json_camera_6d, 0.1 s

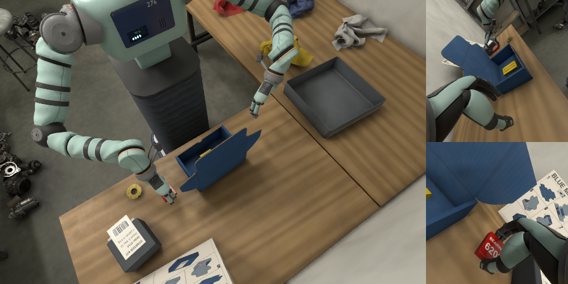R -155 172 819, 6 45 89, 63 67 -38, 44, tips 13 9 104, 18 65 105, 4 66 105. L 164 -122 859, 7 46 89, 56 -75 35, 44, tips 13 -11 105, 18 -68 105, 3 -68 105. Base. Camera 1710, -6 -45 -89
{"right": {"position": [-0.155, 0.172, 0.819], "rotation": [0.773, -0.588, 0.239, 0.631, 0.675, -0.383], "gripper": 0.044, "thumb": [0.013, 0.009, 0.104], "index": [0.018, 0.065, 0.105], "middle": [0.004, 0.066, 0.105]}, "left": {"position": [0.164, -0.122, 0.859], "rotation": [-0.826, -0.471, 0.308, 0.559, -0.752, 0.349], "gripper": 0.044, "thumb": [0.013, -0.011, 0.105], "index": [0.018, -0.068, 0.105], "middle": [0.003, -0.068, 0.105]}, "base": [0.000, 0.000, 0.000]}

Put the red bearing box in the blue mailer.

{"right": {"position": [-0.132, 0.131, 0.816], "rotation": [0.777, -0.583, 0.237, 0.626, 0.679, -0.383], "gripper": 0.029, "thumb": [0.014, 0.021, 0.103], "index": [0.018, 0.057, 0.104], "middle": [0.004, 0.062, 0.104]}, "left": {"position": [0.164, -0.122, 0.859], "rotation": [-0.826, -0.471, 0.308, 0.559, -0.752, 0.349], "gripper": 0.044, "thumb": [0.013, -0.012, 0.105], "index": [0.018, -0.068, 0.105], "middle": [0.003, -0.067, 0.105]}, "base": [0.000, 0.000, 0.000]}
